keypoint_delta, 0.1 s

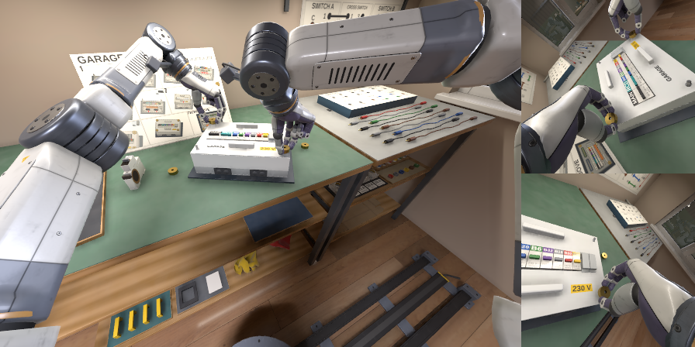R 63 239 378, 1 100 1, 62 -1 79, 19, tips 15 29 124, 24 64 125, 7 63 125, -10 43 56, -22 42 51. L -159 240 547, 2 100 1, -100 2 -4, 18, tips 15 -30 124, 23 -63 125, 6 -63 125, -10 -43 56, -22 -42 51. Base. Head -2 41. Camera 338, 0 66 75, 100 0 0

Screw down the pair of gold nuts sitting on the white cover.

R503500502508500509488500486t500513496i499496499m500497498r500500500l500500500 L504500500510499500480501500t498488496i500504499m500505498r500500501l501501501 B500500500
